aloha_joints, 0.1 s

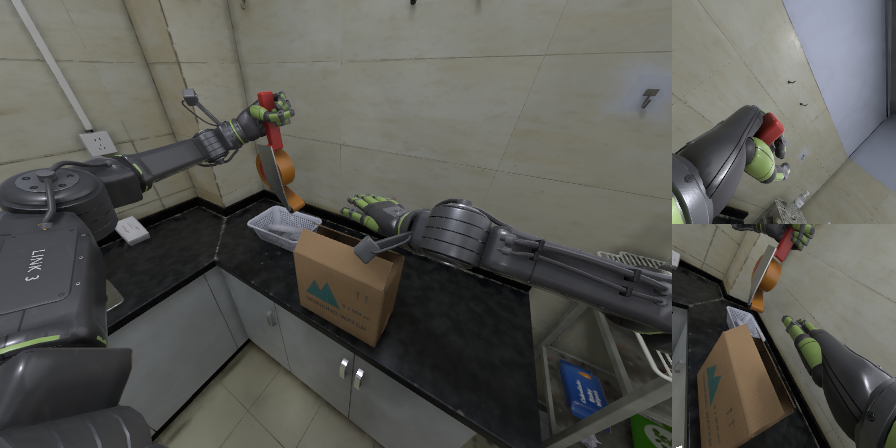R joints 93 18 -80 110 46 -61 60, 481 122 1159, 31 28 -91, 68 61 42, 30, tips 57 103 74, 26 144 96, 4 153 102, -18 144 98, -40 123 85. L joints 120 58 -125 57 -136 -58 -22, 599 356 1402, 4 -97 23, -94 -12 -32, 0, tips 2 -20 123, 19 -31 90, 6 -38 66, -9 -33 63, -20 -33 61. Torso joints 467. Base. Head 23 34. Camera 107 38 1454, 76 32 -56, 39 -92 0
[2.086, 1.015, -2.182, 1.000, -2.375, -1.011, -0.379, 0.00, 0.002, -0.020, 0.123, 0.019, -0.031, 0.090, 0.006, -0.038, 0.066, -0.009, -0.033, 0.063, -0.020, -0.033, 0.061, 1.621, 0.319, -1.394, 1.914, 0.801, -1.069, 1.042, 0.31, 0.057, 0.103, 0.074, 0.026, 0.144, 0.096, 0.004, 0.153, 0.102, -0.018, 0.144, 0.098, -0.040, 0.123, 0.085, 0.467, 0.000, 0.000, 0.000, 0.401, 0.587]

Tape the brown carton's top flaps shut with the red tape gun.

[2.091, 1.012, -2.186, 0.995, -2.384, -1.013, -0.375, 0.00, 0.002, -0.021, 0.123, 0.019, -0.031, 0.090, 0.006, -0.040, 0.061, -0.009, -0.036, 0.057, -0.019, -0.034, 0.058, 1.558, 0.324, -1.422, 1.906, 0.728, -1.034, 1.046, 0.31, 0.056, 0.103, 0.074, 0.026, 0.143, 0.097, 0.005, 0.152, 0.102, -0.018, 0.145, 0.098, -0.040, 0.122, 0.086, 0.467, 0.000, 0.000, 0.000, 0.400, 0.587]
